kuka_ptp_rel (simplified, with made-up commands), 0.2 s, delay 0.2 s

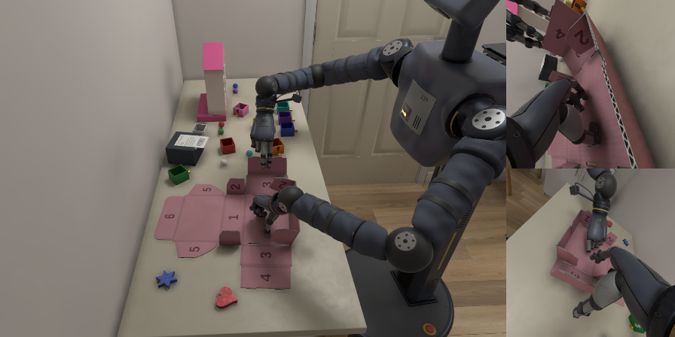R joints 51 47 -50 102 85 -72 -31, 506 -155 123, 0 0 -100, 27 96 0, 96, tips 15 -12 123, 24 106 124, 6 107 125, -10 40 66, -21 39 59. L joints 57 32 -78 89 70 -41 -44, 559 38 1, 36 0 -93, -3 100 -1, 30, tips 13 -16 107, 16 -78 107, 6 -44 74, -10 -41 66, -22 -39 60. Torso joints 710. Base. Camera 699 831 849, -11 -78 -62, -99 16 -2

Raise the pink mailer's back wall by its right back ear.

R: PTP_REL {A1 1.24, A2 -1.42, A3 -0.42, A4 -1.10, A5 -1.94, A6 0.14, A7 -0.02}
R: GRIP(62.0)
R: SET_thumb({thumb_x 0.1, thumb_y 4.5, thumb_z -0.1})
R: SET_index({index_x -0.1, index_y -7.4, index_z 0.3})
R: SET_middle({middle_x 0.0, middle_y -8.3, middle_z 0.0})
L: PTP_REL {A1 0.01, A2 -0.01, A3 -0.01, A4 0.02, A5 -0.04, A6 -0.01, A7 0.05}
L: GRIP(36.6)
